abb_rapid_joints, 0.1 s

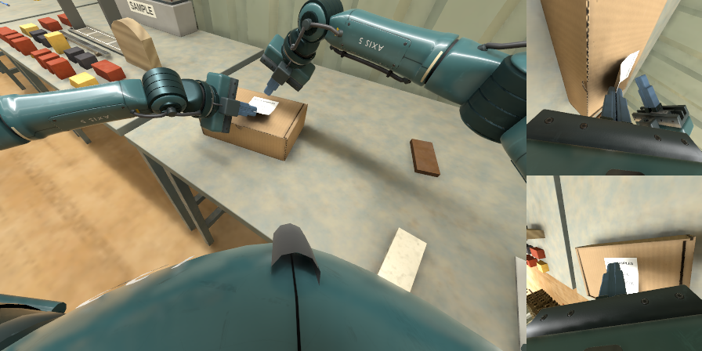R joints 92 11 -87 62 -89 60 -112, 629 48 967, 34 44 -83, -18 -84 -52, 0. L joints 80 52 -86 112 -122 35 -45, 547 87 955, 61 -59 -53, 55 -18 82, 0. Torso joints 335. Base. Head 6 51. Camera 105 8 1257, 62 7 -78, 11 -99 0
T_ROB_R: MoveAbsJ [91.9,10.7,-87.2,62.4,-89.2,60.0,-112.3], vmax, fine, tool0;
T_ROB_R: g_MoveTo 0.0;
T_ROB_L: MoveAbsJ [80.2,51.6,-86.3,112.2,-122.3,34.6,-45.1], vmax, fine, tool0;
T_ROB_L: g_MoveTo 0.3;
Set_torso [334.5];
Set_base [0.0,0.0,0.0];
Set_head [6.1,51.1];

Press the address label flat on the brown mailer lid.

T_ROB_R: MoveAbsJ [90.8,11.0,-87.8,63.1,-90.1,58.8,-111.8], vmax, fine, tool0;
T_ROB_L: MoveAbsJ [80.2,51.6,-86.4,112.1,-122.2,34.5,-45.3], vmax, fine, tool0;
T_ROB_L: g_MoveTo 0.9;
Set_base [0.0,-0.1,0.0];
Set_head [6.1,51.0];
